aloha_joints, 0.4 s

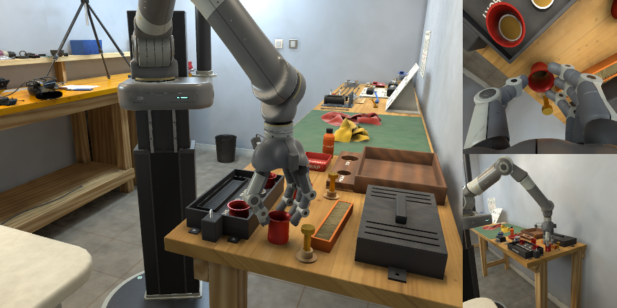R joints -12 53 28 93 -43 48 -70, 559 319 72, -1 3 -100, -35 94 3, 49, tips 0 -34 175, 30 23 177, 0 38 178, -30 23 177. Torso joints 905. Base. Camera 1283 177 440, -95 5 -30, 6 100 0
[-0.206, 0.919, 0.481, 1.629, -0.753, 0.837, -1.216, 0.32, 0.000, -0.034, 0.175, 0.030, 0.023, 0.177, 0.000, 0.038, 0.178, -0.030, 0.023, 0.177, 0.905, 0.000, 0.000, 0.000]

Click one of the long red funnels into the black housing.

[-0.166, 0.763, 0.523, 1.757, -0.708, 0.863, -1.198, 0.23, 0.000, -0.025, 0.173, 0.030, 0.019, 0.177, 0.000, 0.029, 0.177, -0.030, 0.019, 0.177, 0.905, 0.000, 0.000, 0.000]
